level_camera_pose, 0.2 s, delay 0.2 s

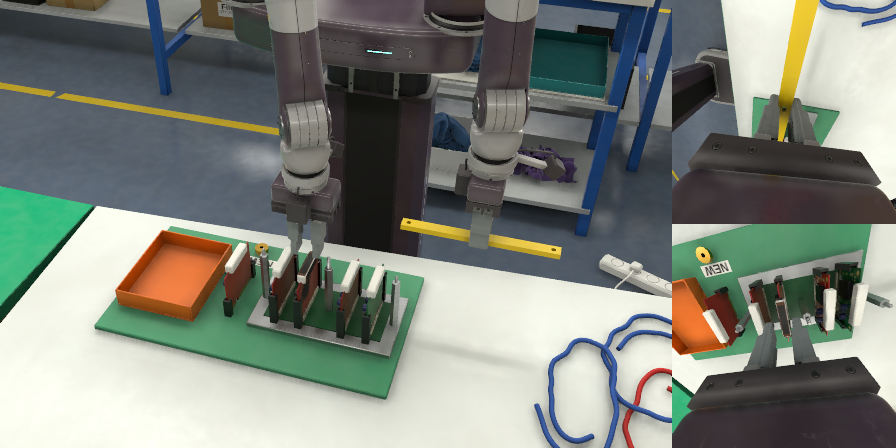R -43 768 916, 0 100 1, 96 1 -30, 25. L 223 732 898, 0 100 1, -29 1 -96, 18. Base. Camera 1678, 0 62 78, 100 0 0
R489692479500600501596501470025 L556683475500600501471501404018 B500500500

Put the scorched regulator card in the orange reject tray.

R489696479500600501596501471025 L556683475500600501471501404000
